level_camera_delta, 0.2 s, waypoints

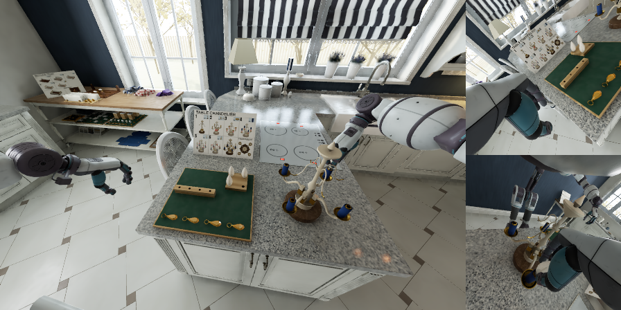R 462 468 520, -3 100 0, -85 -2 -52, 23, tips 22 37 153, 30 80 154, 5 80 153. L -462 499 409, 0 100 0, -47 0 -89, 40, tips 22 -28 153, 30 -89 155, 6 -88 155. Base. Head 13 40. Camera 696, 0 64 77, 100 0 0

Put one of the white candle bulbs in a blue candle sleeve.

R500503496501554501485t502524493i499485496m500493497 L501499499500500500501t500500500i500500500m500500500 B500500500 E499500
